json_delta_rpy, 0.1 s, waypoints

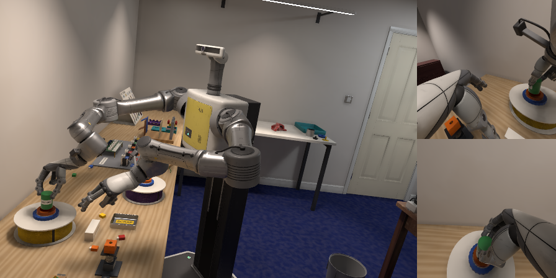R 745 70 951, 33 28 -90, 64 -77 0, 31, tips 15 27 134, 26 72 135, 7 75 136, -11 47 60. L 609 228 972, 37 -34 -86, -88 -43 -21, 104, tips 9 10 133, 25 -113 135, 7 -113 135, -11 -44 71. Base. Camera 870 1181 1513, -55 -79 -27, -83 53 14

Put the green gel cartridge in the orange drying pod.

{"right": {"position": {"x": -0.2, "y": -2.2, "z": 0.8}, "grip": 0.16, "thumb": {"thumb_x": -2.0, "thumb_y": 15.1, "thumb_z": -3.9}, "index": {"index_x": -0.8, "index_y": -6.8, "index_z": -1.7}, "middle": {"middle_x": -0.2, "middle_y": -9.1, "middle_z": -3.6}, "ring": {"ring_x": 0.0, "ring_y": -0.6, "ring_z": 0.1}}, "left": {"position": {"x": 0.5, "y": -1.7, "z": -0.1}, "rotation": {"roll": 0.0, "pitch": -0.2, "yaw": 0.0}, "thumb": {"thumb_x": -0.3, "thumb_y": -0.7, "thumb_z": 0.5}, "index": {"index_x": 0.5, "index_y": -0.6, "index_z": -0.2}, "middle": {"middle_x": 0.0, "middle_y": -0.1, "middle_z": 0.0}, "ring": {"ring_x": 0.0, "ring_y": 0.1, "ring_z": -1.6}}, "base": {"forward": -0.2, "left": -0.4, "turn_left": 0.0}}
